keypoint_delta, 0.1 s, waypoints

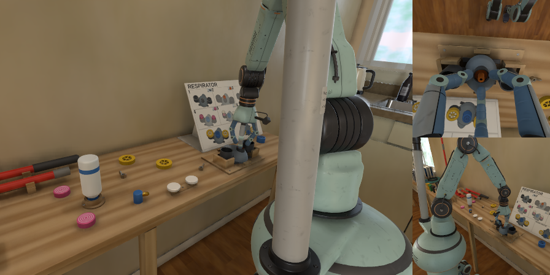R 164 354 832, 0 100 -1, -96 0 -27, 34, tips 0 -26 146, 22 12 146, -22 12 146. Base. Camera 438, 3 38 92, 100 -8 0

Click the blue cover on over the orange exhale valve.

R500501500504500501496500499t500499501i501501500m500500500 B500500500
